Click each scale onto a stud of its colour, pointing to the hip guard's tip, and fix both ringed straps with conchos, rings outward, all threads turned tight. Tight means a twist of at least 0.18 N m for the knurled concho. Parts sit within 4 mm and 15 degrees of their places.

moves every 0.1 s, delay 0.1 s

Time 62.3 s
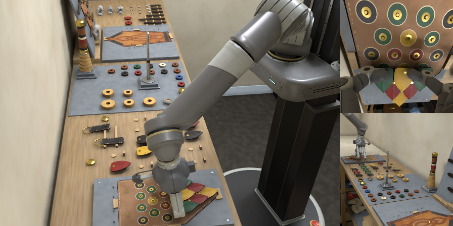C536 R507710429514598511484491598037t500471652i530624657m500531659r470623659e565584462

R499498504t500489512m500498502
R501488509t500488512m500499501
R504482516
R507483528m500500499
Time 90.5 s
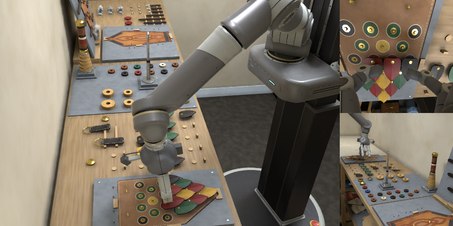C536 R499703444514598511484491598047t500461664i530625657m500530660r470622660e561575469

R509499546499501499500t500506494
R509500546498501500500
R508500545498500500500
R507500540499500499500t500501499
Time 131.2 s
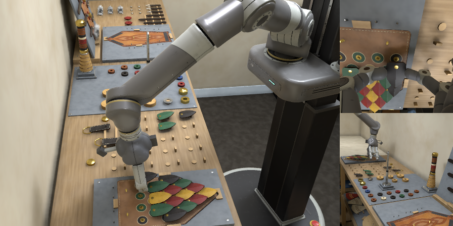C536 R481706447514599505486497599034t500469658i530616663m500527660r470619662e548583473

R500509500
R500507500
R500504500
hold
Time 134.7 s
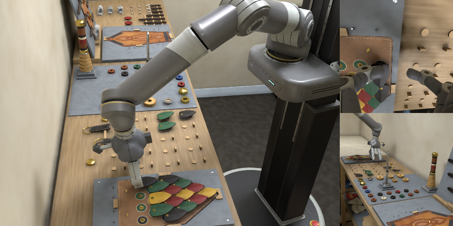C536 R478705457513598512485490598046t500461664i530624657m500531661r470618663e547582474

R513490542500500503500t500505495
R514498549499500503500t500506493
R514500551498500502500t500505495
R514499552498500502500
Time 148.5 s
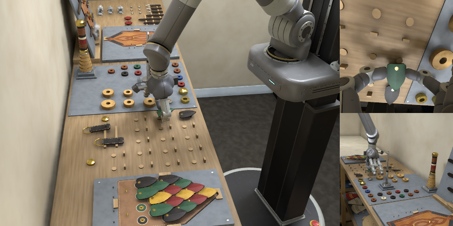C536 R494705532503600509471493595034t500470658i530616664m500527660r470618663e544554506

R494495449r500498502
R495499448501501500500
R495500448501502500500
R495501448500502500500
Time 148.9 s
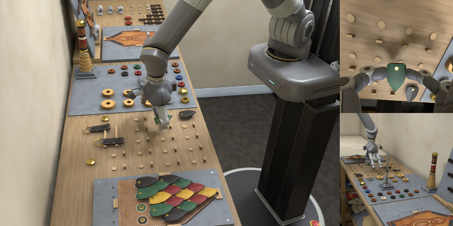C536 R492703510504599510472492596034t500470658i530615664m500527660r470617664e550557494

R494501448500502501500
R495500449500502501500
R495500448500502501500
R495500448500502501500
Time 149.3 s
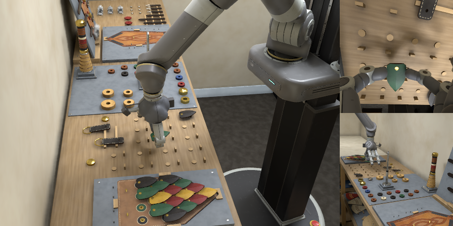C536 R489703487503599510475491596034t500470658i530615664m500527660r470616664e555563483

R495500448501502500500
R495500448501502500500
R494500448500502501500
R494500449500502501500
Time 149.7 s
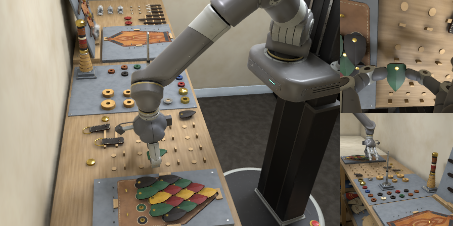C536 R487703464503599512479489597034t500470658i530615664m500527660r470616664e558571473

R495500449500502501500
R495501449500502501500
R495500449500502501500
R495501450500502501500
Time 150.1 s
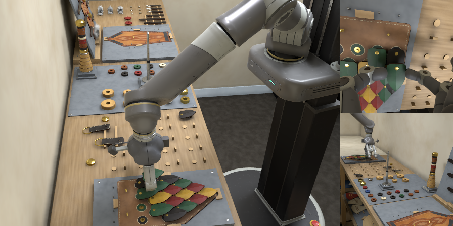C536 R485703441502599513482487598034t500470658i530615664m500527660r470616664e559583465

R495503459500502500500
R497505470
R498503485
R499501496499500501500
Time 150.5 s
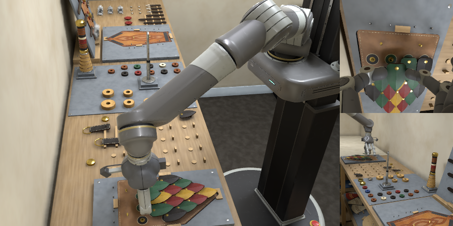C536 R483704425503599514484486598034t500470658i530615664m500527660r470616665e557593462

hold
hold
R500505500
R501510500
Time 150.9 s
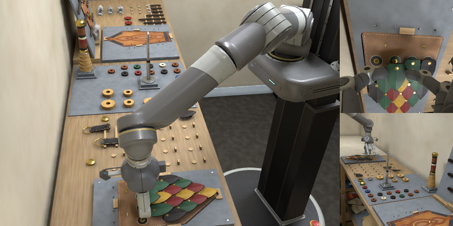C536 R483705425502599513485487598034t500470658i530615664m500527660r470616665e557593462

R501511500500501500500
R500509500
R499506500
R500504500
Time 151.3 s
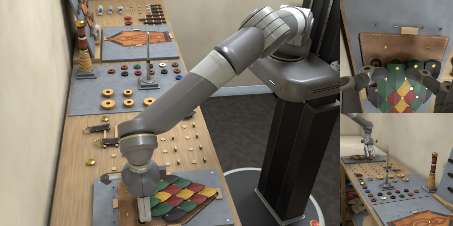C536 R483709425502599514486487598034t500470658i530615664m500527660r470616665e556595461

hold
hold
hold
Rm500499500
Rt500499500m500499500
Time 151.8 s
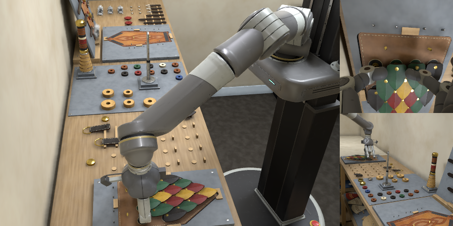C536 R483710425502599513485487598034t500470658i530615664m500527660r470616665e556595461

Rt500498500m500502500
Rt500497500m500503500
Ri500502499r500502499
Ri500505496r500505496
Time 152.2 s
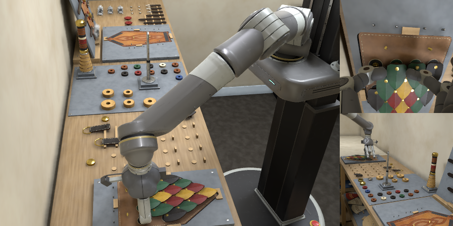C536 R483710425502599513485487598038t500468658i530616664m500530661r470616664e557595461

Ri500507495r500506495
Ri500506495r500506495
R499497501i500504497r500504496
R499493501i500502498r500503497
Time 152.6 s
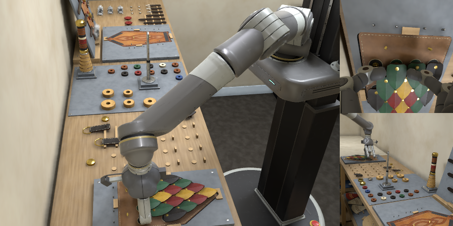C536 R483709425502599513485487598040t500468657i530623658m500530661r470623658e557595461

R496492508500500496500
R491494521501501490500i500501499r500505496
R489500525501501489500
R494507514r500504497
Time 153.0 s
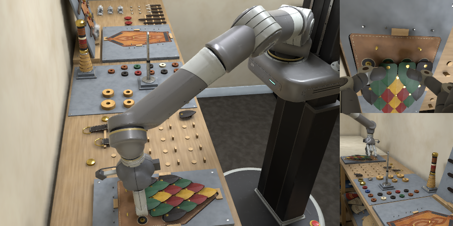C536 R480707432512598514485488598040t500468658i530624657m500530661r470624658e549596465

R500511503
R501513499
R501517501t500498502
R500519502t500496504
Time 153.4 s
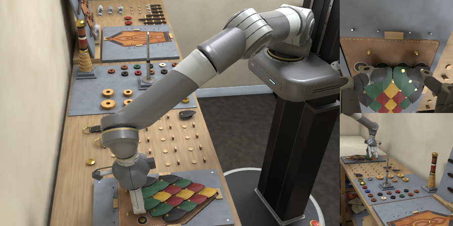C536 R480710432513598513485490598036t500471653i530625657m500530661r470624657e548598466

R500520503t500495506
Rt500494507
Rt500492508
Rt500491510
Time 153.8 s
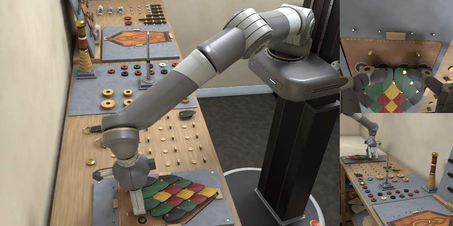C536 R480710431513598511484491598036t500472652i530625657m500531659r470624658e547598466

Rt500490510
R500511504t500489511m500499501
R500498504t500488512m500498501
R502488508t500488511m500499500
R506483515t500489508
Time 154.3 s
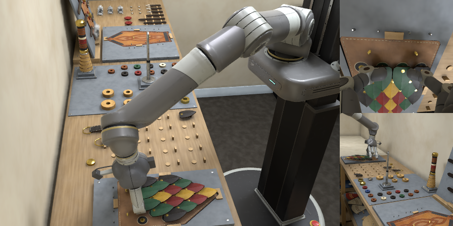C536 R480708433513598512485490598040t500466660i530625657m500530660r470624658e548595467

R511483527501500500500t500494503
R514490540t500504496m500501500
R515497548500501500500t500508494
R516500549t500507494
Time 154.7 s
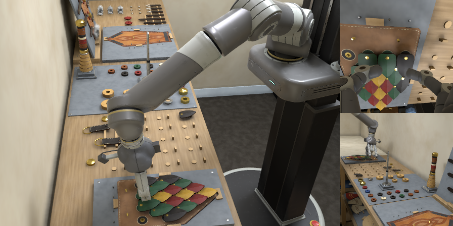C536 R485703446513598513485490598045t500461663i530625657m500530660r470624658e553580470

R516499549500500499500t500504496
R516499549500500499500
R516500549499500500500
R516500549
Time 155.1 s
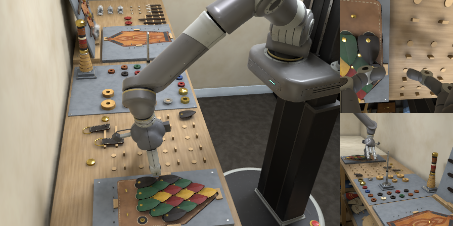C536 R492703468514598511485491598041t500467658i530625657m500531660r470624658e555568477

R516500549500500499500
R516500549500501499500
R516500549
R516500548499500500500
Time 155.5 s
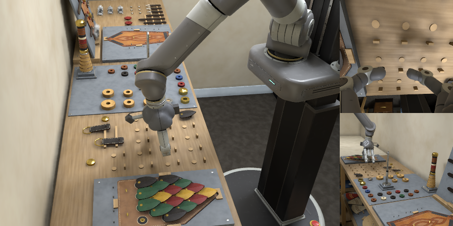C536 R499703489514599510486492599040t500467658i530625657m500531660r470624658e555560486

R516500548
R516500549
R516500549500500499500
R516500549
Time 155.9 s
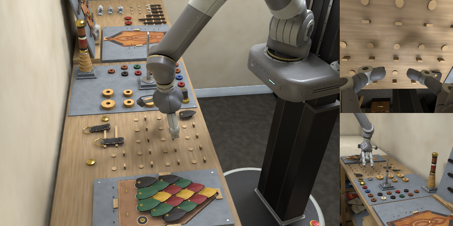C536 R506703511514599508485494599040t500467658i530625657m500531660r470624658e552553496

R516500549499500500500
R516500548
R514501543
R511503533500501499500
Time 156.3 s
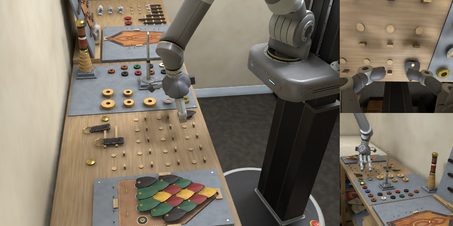C536 R513703532514599507485496599040t500467658i530625657m500531660r470624658e549549508

R507503521
R503502509
R501500502
hold
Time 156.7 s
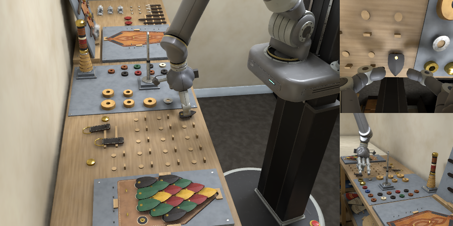C536 R516704540515599506486496599040t500467658i530625657m500531660r470624658e547549511

hold
R500510500
R500520501
R500521501
